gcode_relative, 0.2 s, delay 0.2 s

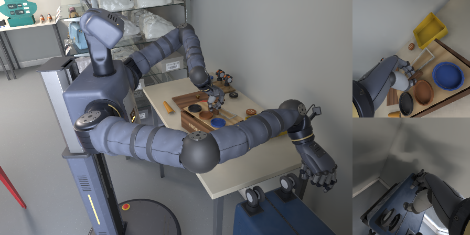R 700 -280 147, 0 0 -100, 60 -80 0, 30, tips 15 16 124, 15 78 126, 6 44 74, -10 40 66, -22 39 60. L 446 187 132, -13 15 -98, -83 -55 3, 7, tips 15 -36 124, 24 -58 124, 7 -57 125, -10 -43 56, -22 -42 51. Base. Camera 352 -819 727, -7 84 -53, 100 4 -6

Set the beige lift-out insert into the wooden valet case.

T1 G91 G1 X0.0 Y0.0 Z0.0 A0.0 B0.0 C0.0 S30.4
T2 G91 G1 X0.6 Y0.3 Z-4.8 A0.0 B0.0 C0.0 S0.0
